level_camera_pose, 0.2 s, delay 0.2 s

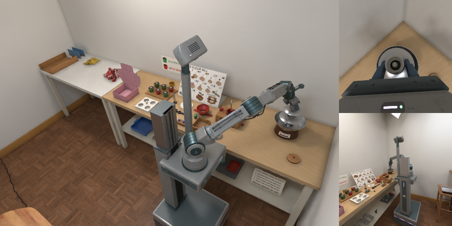R 751 1038 1218, 51 85 14, 25 1 -97, 51. Base. Camera 2069, -6 64 77, 100 10 0
R688760554551585514525501403051 B500500500

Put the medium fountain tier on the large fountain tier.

R688762554551585514525501403041
